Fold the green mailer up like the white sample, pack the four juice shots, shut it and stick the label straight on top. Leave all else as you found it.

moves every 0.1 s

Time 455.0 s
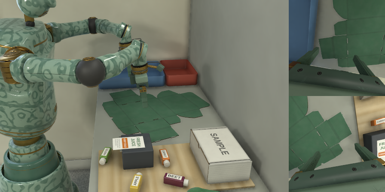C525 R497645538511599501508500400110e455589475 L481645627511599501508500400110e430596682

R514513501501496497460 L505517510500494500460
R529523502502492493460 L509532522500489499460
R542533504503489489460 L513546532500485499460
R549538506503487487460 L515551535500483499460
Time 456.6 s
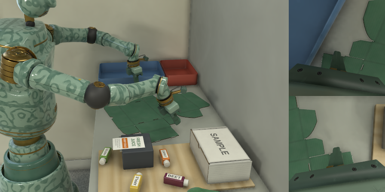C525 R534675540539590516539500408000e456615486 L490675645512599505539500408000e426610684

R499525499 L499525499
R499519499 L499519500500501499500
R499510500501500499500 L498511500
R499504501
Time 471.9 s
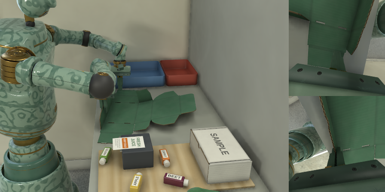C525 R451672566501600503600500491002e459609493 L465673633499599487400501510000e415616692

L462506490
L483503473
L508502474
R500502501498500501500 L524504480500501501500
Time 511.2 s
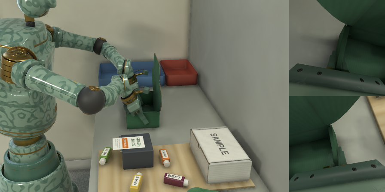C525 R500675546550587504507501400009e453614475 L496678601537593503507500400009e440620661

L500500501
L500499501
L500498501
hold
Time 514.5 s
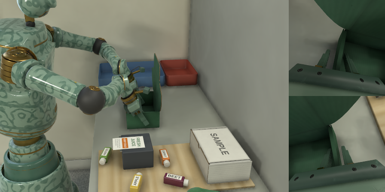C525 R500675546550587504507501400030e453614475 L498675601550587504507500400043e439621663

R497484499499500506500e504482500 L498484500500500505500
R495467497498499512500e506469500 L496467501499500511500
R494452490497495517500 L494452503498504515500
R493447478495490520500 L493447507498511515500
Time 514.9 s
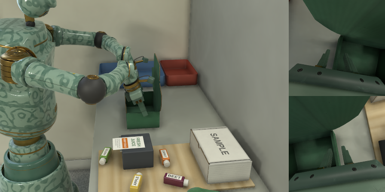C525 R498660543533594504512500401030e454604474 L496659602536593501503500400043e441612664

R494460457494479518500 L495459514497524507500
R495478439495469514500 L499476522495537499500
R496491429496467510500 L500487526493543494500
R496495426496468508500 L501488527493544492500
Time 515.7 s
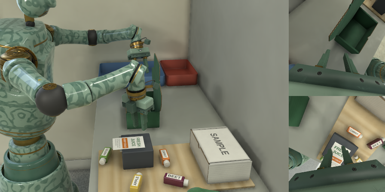C525 R493649487507600507578499438030e430599444 L500644621518585451409495458043e427613682

R494502426499477502500 L532498513495537492500
R494502426499478501500 L528499509496530494500
R493501427499478501500 L516500505498517496500
R493503431499479501500 L505500502500506498500
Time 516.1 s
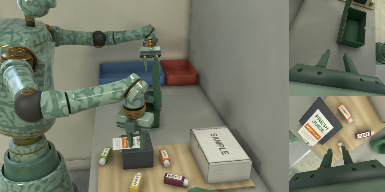C525 R490650457503600508594500466030e418599437 L510643625504581442400500492043e437612670

R495515450498484500500 L500501501
R497526471498491500500
R499521488499496500500
hold
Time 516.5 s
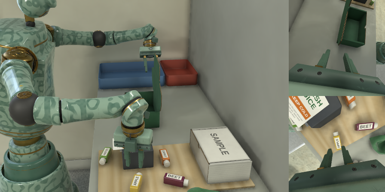C525 R488657445501600507598500478030e415601436 L510644625505582442400500493043e437612670

hold
hold
R501516500500500500516
R502530500
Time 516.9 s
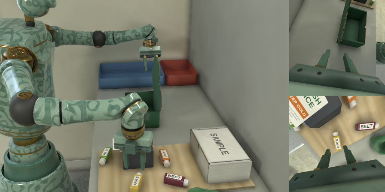C525 R488661445501600507598500478046e415601436 L510643625505582443400501492043e437612670

R502536500
R502534500
R500530500
R499525501
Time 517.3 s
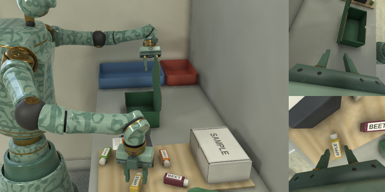C525 R489674445501600507598500478046e417606437 L510643625505582443400501492043e437612670

R500515500
hold
hold
R499500500
R499500500499500500497
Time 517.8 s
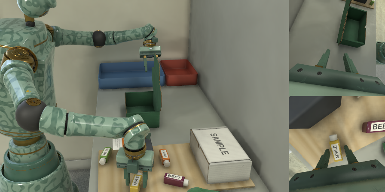C525 R489677445502600507598500478046e417607437 L510643625505582443400501492043e437612670

hold
R500501500500500500497
hold
R499501500500500500497
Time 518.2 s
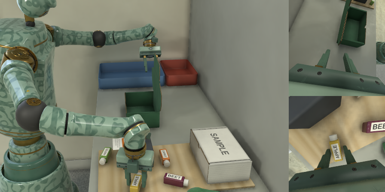C525 R489677445501600507598500478040e417607438 L510643625505582443400501492043e437612670

hold
R499501500500500500497
hold
R500501500500500500497
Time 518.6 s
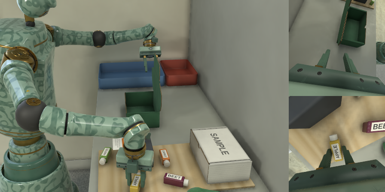C525 R489677445501600507598500478034e417607437 L510643625505582443400501492043e437612670

hold
R500500500500500500497
hold
R500501500500500500497
hold
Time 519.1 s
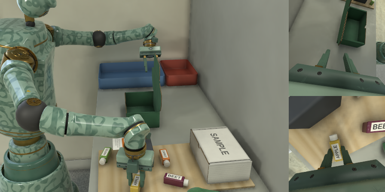C525 R489677445501600506598500478028e417607438 L510643625505582443400501492043e437612670

R499501500500500500497
hold
R499500500500501500497
hold
hold
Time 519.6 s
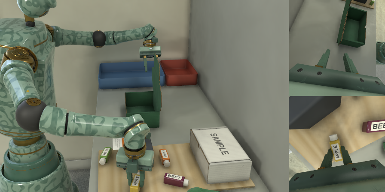C525 R489677445501600506597500477027e417607438 L510643625505582443400501492043e437612670

R500486500
R500469500
R499452499
R499445503500501500500e498481497
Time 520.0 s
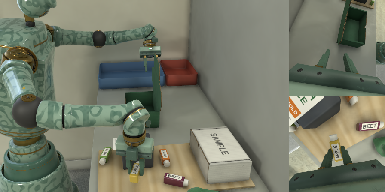C525 R489662445502600506597500477027e416603436 L510643625505582443400501492043e437612670

R501453521500508500500
R503468542500517500500
R504485558500523500500
R504495565500526500500 L500501500
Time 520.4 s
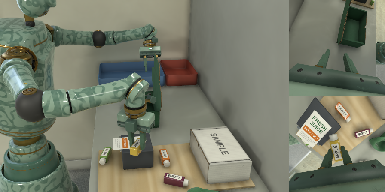C525 R491650464503600505588500453027e419599437 L510644625505582443400500492043e437612670

R504501568500527500500
R504501567501527500500
R504501567501528500500e531494522
R503501567501528500500
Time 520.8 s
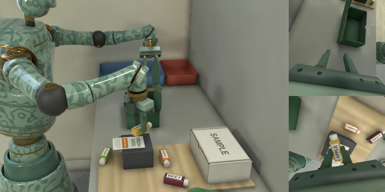C525 R493650488505600504567500426027e431599445 L510643624505582443400501493043e437612670

R503501567500526500500
R502501567500524499500
R500501568500521499500
R499500568501517500500
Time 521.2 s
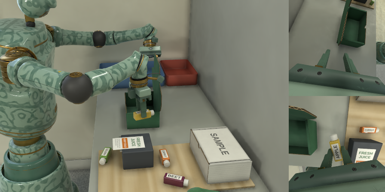C525 R495650521506600501535499406027e446596459 L510643624505582443400501493043e437613670

R497501568501513500500
R495501567501510499500
R494500567501508499500
R494500567501507500500
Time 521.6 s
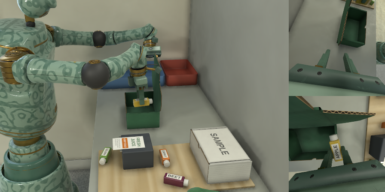C525 R494650549507600501521499402027e457594480 L510643625505582443400501492043e437613670

R494500567501506500500
R494501567501506500500
R494501567501507499500
R495503565500506499500
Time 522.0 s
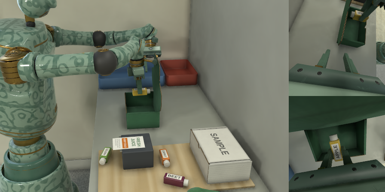C525 R492650577506600500511499401027e462592506 L510644625505582443400501492043e437613670

R496516552500505499500
R497533535501504500500
R499544516
R500547505
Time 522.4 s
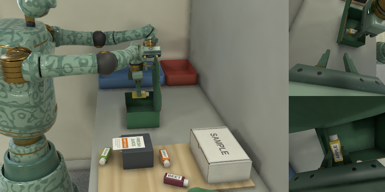C525 R492664590506600500507499400027e460599524 L510644625505582443400501492043e437613670

R500541500
R500532498
R501524498
R500520499
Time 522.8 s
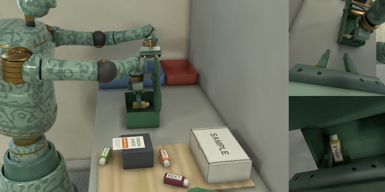C525 R492676590506600500507500400027e459608525 L510643625505582443400501492043e437613670

R500512499
R500505499
hold
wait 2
R499501500500500500506
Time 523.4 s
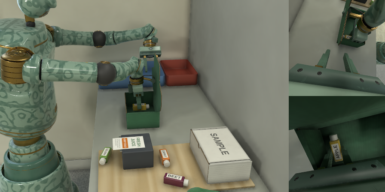C525 R492678590506600501507500400027e459609525 L510644625505582443400501492043e437613670

hold
hold
hold
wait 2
R500485500
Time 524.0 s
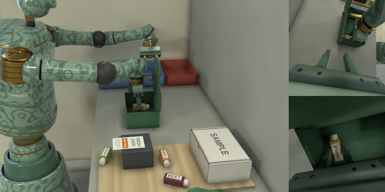C525 R492678590506600501507500400033e459609525 L510644625505582443400501492043e437613670

R500467500
R500450498
R500444492
R502456471500502499500
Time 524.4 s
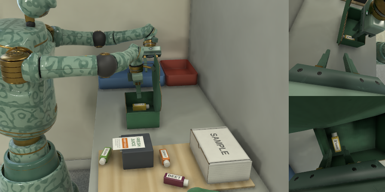C525 R492660589507600501507500400033e461598521 L510643625505582442400501492043e437613670

R504476449500504499500
R505490435500504500500
R505496432500504500500
R505498432499505499500
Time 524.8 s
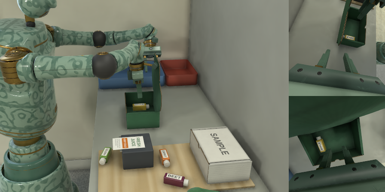C525 R493652565508600501502501400033e461593497 L510644624505582443400500493043e437613670

R505498432499505499500
R505498431499505500500
R505498431500505500500
R507498432500505500500
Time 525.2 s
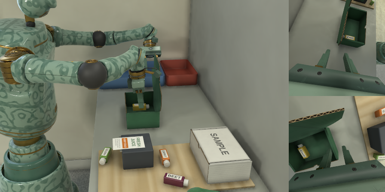C525 R495651537510599500495501400033e454592473 L510644625505582442400501492043e437613670

R509498432499505500500
R512499433499505500500
R515500434500506500500
R519501435500507501500
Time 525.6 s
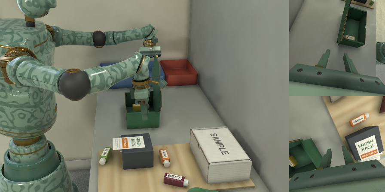C525 R499650509510599500487501401033e443593456 L510643625505582443400501492043e437613670

R522501437499507501500
R523501438499507501500
R523501437499507501500
R524501436500507501500
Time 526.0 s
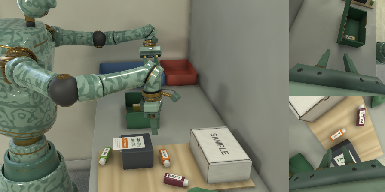C525 R508650482508600498477500403033e438595451 L510643625505582443400501492043e437613670

R524500437500507501500
R523502438499507501500
R522505442499507500500
R516516459499505500500
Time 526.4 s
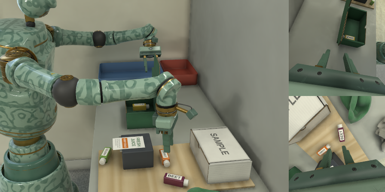C525 R517650455506600499467501406033e441596454 L510643625505582443400501492043e437613670

R509525478
R504519492499501499500
R501508498
hold
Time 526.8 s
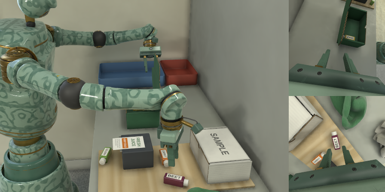C525 R519657449506600498465500406033e443600457 L510644625505582443400501492043e437613670

R500501501
R501503501500500500512
R502515501
R502528501
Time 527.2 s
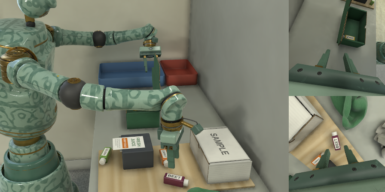C525 R520659450506600498465500406045e444601458 L510643625505582443400501492043e437613670

R503535501
R502534501499499500500
R501530500
R500524500
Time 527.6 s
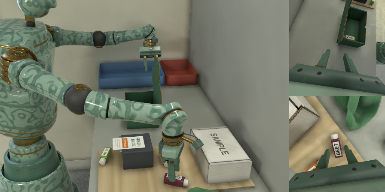C525 R521673450506600497466499406045e447607462 L510644625505582443400501492043e437613670

R500514499
R500506500
R500501500
hold
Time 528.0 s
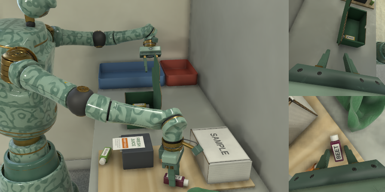C525 R521677450506600497466499406045e447609463 L510643625505582443400501492043e437613670

hold
hold
R500501499500500500497
hold
R499501500500500500497
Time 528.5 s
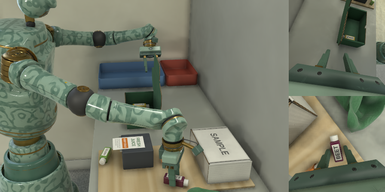C525 R521677450506600497466499406040e447609464 L510644625505582443400501492043e437613670

hold
R500500500500500500497
hold
R500500500500500500497
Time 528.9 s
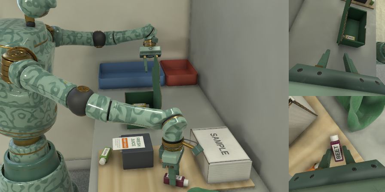C525 R521677450506600497466499406034e447609463 L510644625505582443400501492043e437613670

hold
R499501500500500500497
R500501500
R500501500500500500497
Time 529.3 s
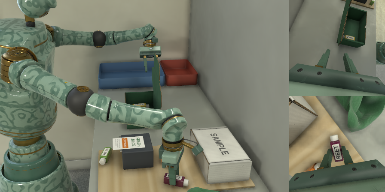C525 R521677450506600497466499406028e447609463 L510643625505582443400501492043e437613670

hold
R500501500500500499497
hold
R499501499500500500497
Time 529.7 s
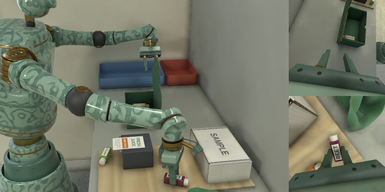C525 R521677450506600497466499406028e447609463 L510643625505582443400501492043e437613670

hold
R500501500500500500497
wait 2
R500486500e498487495
R499469500
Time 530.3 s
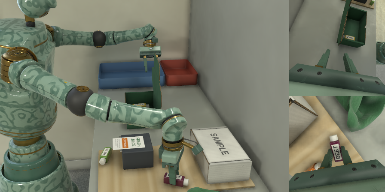C525 R521675450506600497466499406028e447608463 L510644625505582443400500492043e437613670

R499451501
R497444504
R491452521501497500500
R483467540501494500500
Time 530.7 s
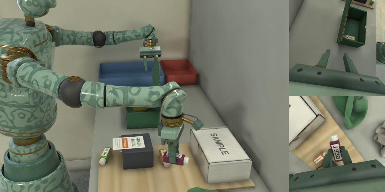C525 R520654453507600497467500406028e443598456 L510644625505582443400500492043e437612670

R477484554500492501500
R474496561500491501500e492491491
R473502564500491501500
R473502564501491500500
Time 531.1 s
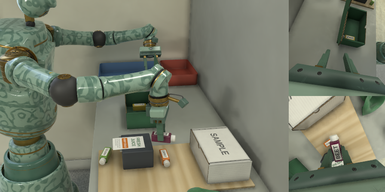C525 R510650477507600498479499402028e439595452 L510644625505582443400500493043e437612670

R473501565501490500500
R474501565501490501500
R476501566500491501500
R478502567500492501500
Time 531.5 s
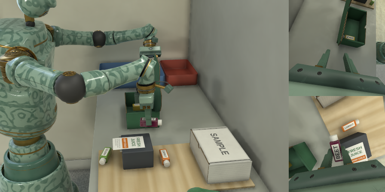C525 R501650505507600499492499400028e443594456 L510643624505582443400500493043e437612670

R481502567501493500500
R485501567501494500500
R489500568501495500500
R492500569501496500500
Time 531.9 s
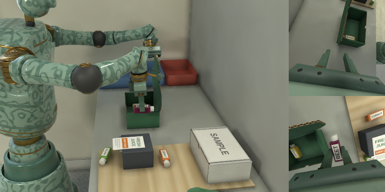C525 R495650533507600499501499400028e453592471 L510643624505582443400501493043e437612670

R494501569501497500500
R494501568500498500500
R494501568500497500500
R495503566
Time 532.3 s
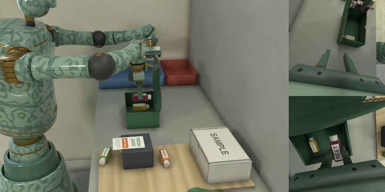C525 R493650562506600499505499400028e461591496 L510644625505582443400501492043e437612670

R496516553501498499500
R497532536
R499544518501499500500
R500547505
